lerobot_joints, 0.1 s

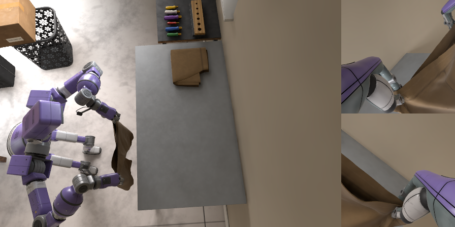R joints 137 62 -76 113 -105 73 -140, 559 -207 282, 20 5 -98, 95 22 21, 0, tips 14 39 124, 22 50 125, 3 50 126, -12 47 122. L joints 129 46 -54 121 73 -92 50, 499 99 326, 22 -8 -97, -91 34 -24, 0, tips 14 -39 123, 22 -47 125, 4 -47 126, -12 -47 121. Torso joints 326. Base. Camera 869 -277 1627, -5 32 -95, 100 8 -2
{"right_j1.pos": 136.8, "right_j2.pos": 62.0, "right_j3.pos": -75.7, "right_j4.pos": 112.8, "right_j5.pos": -104.6, "right_j6.pos": 73.2, "right_j7.pos": -139.8, "right_grip.pos": 0, "right_thumb_x.pos": 13.5, "right_thumb_y.pos": 38.7, "right_thumb_z.pos": 124.5, "right_index_x.pos": 21.5, "right_index_y.pos": 49.6, "right_index_z.pos": 125.5, "right_middle_x.pos": 3.2, "right_middle_y.pos": 49.7, "right_middle_z.pos": 126.0, "right_ring_x.pos": -12.2, "right_ring_y.pos": 47.1, "right_ring_z.pos": 121.7, "left_j1.pos": 128.6, "left_j2.pos": 45.7, "left_j3.pos": -53.6, "left_j4.pos": 120.9, "left_j5.pos": 73.1, "left_j6.pos": -92.0, "left_j7.pos": 49.7, "left_grip.pos": 0, "left_thumb_x.pos": 13.9, "left_thumb_y.pos": -39.1, "left_thumb_z.pos": 122.7, "left_index_x.pos": 21.8, "left_index_y.pos": -47.3, "left_index_z.pos": 124.7, "left_middle_x.pos": 4.2, "left_middle_y.pos": -47.3, "left_middle_z.pos": 125.8, "left_ring_x.pos": -12.5, "left_ring_y.pos": -46.7, "left_ring_z.pos": 121.3, "t1.pos": 326.1, "forward.pos": 0.0, "left.pos": 0.0, "turn_left.pos": 0.0}

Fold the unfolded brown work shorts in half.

{"right_j1.pos": 133.8, "right_j2.pos": 60.4, "right_j3.pos": -77.2, "right_j4.pos": 110.8, "right_j5.pos": -107.4, "right_j6.pos": 71.1, "right_j7.pos": -139.5, "right_grip.pos": 0, "right_thumb_x.pos": 21.5, "right_thumb_y.pos": 84.0, "right_thumb_z.pos": 96.8, "right_index_x.pos": 17.4, "right_index_y.pos": 21.0, "right_index_z.pos": 109.6, "right_middle_x.pos": 5.0, "right_middle_y.pos": 33.7, "right_middle_z.pos": 116.6, "right_ring_x.pos": -12.0, "right_ring_y.pos": 47.4, "right_ring_z.pos": 121.4, "left_j1.pos": 125.1, "left_j2.pos": 46.0, "left_j3.pos": -55.9, "left_j4.pos": 122.1, "left_j5.pos": 68.6, "left_j6.pos": -91.6, "left_j7.pos": 52.9, "left_grip.pos": 0, "left_thumb_x.pos": 21.4, "left_thumb_y.pos": -77.6, "left_thumb_z.pos": 99.2, "left_index_x.pos": 16.9, "left_index_y.pos": -21.8, "left_index_z.pos": 110.1, "left_middle_x.pos": 5.4, "left_middle_y.pos": -33.6, "left_middle_z.pos": 117.3, "left_ring_x.pos": -12.4, "left_ring_y.pos": -47.5, "left_ring_z.pos": 121.2, "t1.pos": 326.2, "forward.pos": 0.0, "left.pos": 0.0, "turn_left.pos": 0.0}
